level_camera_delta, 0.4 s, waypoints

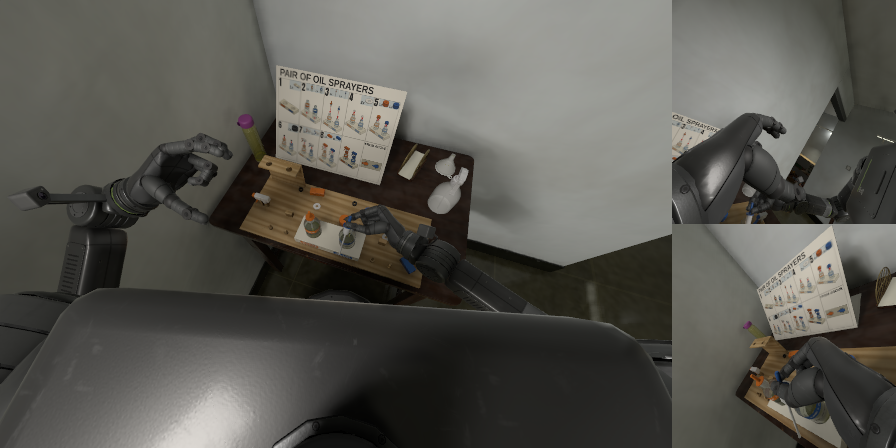R 37 515 260, -96 27 7, 10 8 99, 0, tips 20 36 124, 17 53 126, 6 45 63, -10 43 56, -22 42 51. L -188 274 199, 93 1 -38, -33 50 -80, 87, tips 15 4 124, 23 -97 126, 7 -98 126, -10 -40 66, -21 -39 59. Base. Head 4 64. Camera 1428, 0 90 44, 100 0 0

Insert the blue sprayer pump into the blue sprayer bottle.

R500525500500500499501t494510496i502488496m500500500r500500500l501499501 L500500500t500500500i500499500m500500500r500500500l499500499 B500500500
